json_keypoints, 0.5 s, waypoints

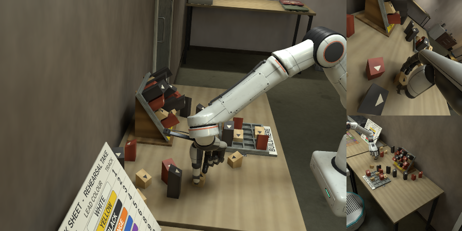R 610 26 44, 0 0 -100, -26 -97 0, 49, tips 21 30 176, 33 100 178, 9 101 178, -14 57 94, -31 55 84. Base. Camera 698 1163 814, 1 -90 -44, -100 -4 6
{"arm": {"points": [610.2, 25.9, 163.8, 619.2, 59.6, 43.8, 601.0, -7.5, 43.7], "thumb": [21.3, 29.9, 176.4], "index": [33.4, 100.3, 178.2], "middle": [9.1, 101.2, 177.6], "ring": [-13.9, 56.8, 93.8], "little": [-30.6, 55.5, 84.4]}, "base": [0.0, 0.0, 0.000]}

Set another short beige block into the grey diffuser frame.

{"arm": {"points": [609.4, 25.7, 158.9, 617.3, 51.9, 39.1, 603.8, 0.2, 38.8], "thumb": [21.4, 36.9, 176.5], "index": [33.4, 88.7, 178.3], "middle": [9.1, 91.7, 177.6], "ring": [-14.0, 56.9, 93.8], "little": [-30.4, 55.6, 84.1]}, "base": [-0.2, -0.2, 0.000]}
